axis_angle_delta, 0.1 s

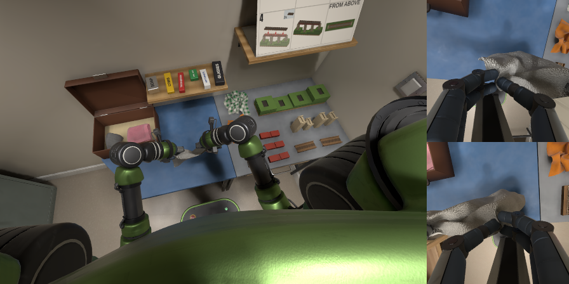R 371 -57 267, 23 15 -96, -5 -99 -16, 0, tips 0 -6 141, 12 9 144, -12 9 144. L 371 82 265, 23 -14 -96, 5 -99 15, 0, tips 0 8 141, 12 -8 144, -12 -8 144. Base. Camera 90 -14 939, 40 -10 -91, -24 -97 0

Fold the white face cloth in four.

right position: 0.0 0.0 0.0; thumb: 0.0 1.8 -1.0; index: 0.0 -1.5 -0.7; middle: 0.0 -1.4 -0.6
left position: 0.0 0.0 0.0; thumb: 0.0 -1.7 -0.9; index: 0.0 1.4 -0.6; middle: 0.0 1.5 -0.7
base: 0.0 0.0 0.0
